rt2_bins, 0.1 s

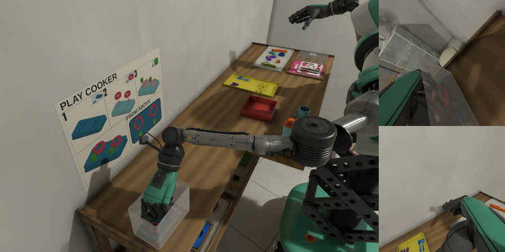R 430 -342 306, 60 48 -64, 69 -72 10, 96, tips 15 -12 123, 21 106 124, 4 106 125, -13 107 122, -28 104 102. L 528 685 31, -15 0 -99, -5 -100 0, 18, tips 17 -24 107, 17 -68 108, 6 -45 65, -10 -42 58, -22 -41 52. Base. Camera 244 1021 650, 40 -70 -60, -87 -49 0

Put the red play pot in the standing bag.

0 128 128 128 128 128 128 0 128 128 128 128 128 128 128 128 128 128 128 128 128 128 128 128 128 128 128 128 128 187 129 130 128 128 125 128 128 128 128 127 128 131 128 128 131 128 128 128
